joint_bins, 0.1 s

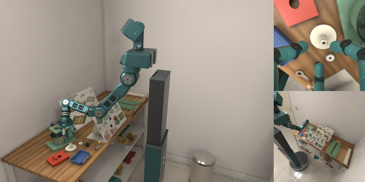R joints -4 32 71 41 -108 88, 533 99 977, 1 0 -100, 30 -95 0, 42, tips 0 -30 153, 25 15 152, -25 15 152. Torso joints 821. Base. Camera -343 1187 1861, 28 -89 -37, -95 -31 2

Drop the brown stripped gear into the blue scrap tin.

127 132 133 130 123 135 72 128 128 128 128 128 128 128 128 128 128 128 128 128
